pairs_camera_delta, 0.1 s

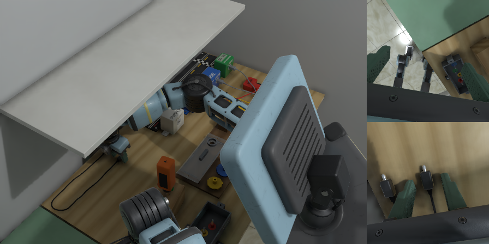R -224 120 1401, 12 59 80, 82 40 -42, 40. L -68 308 841, 0 72 70, -24 -68 70, 110. Base. Camera 1083, 0 -72 -70

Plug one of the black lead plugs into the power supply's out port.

R: position x=+0 y=+3 z=+3 rotation rx=-0.1 ry=-0.1 rz=+0.1 grip=+1 | L: position x=+0 y=+0 z=+0 | base forward=+0 left=+0 turn_left=+0.0
